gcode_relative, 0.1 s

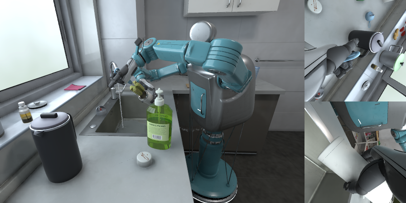R 469 -51 322, 29 50 -82, -86 51 1, 45, tips 16 19 124, 22 78 125, 4 79 125. L 684 193 557, 98 -20 1, -8 -36 93, 0, tips 64 -96 79, 22 -45 60, 4 -44 55. Base. Camera 624 828 695, -19 -90 -39, -98 22 -1

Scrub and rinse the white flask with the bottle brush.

T1 G91 G1 X0.0 Y0.0 Z0.0 A0.0 B0.0 C0.0 S30.0
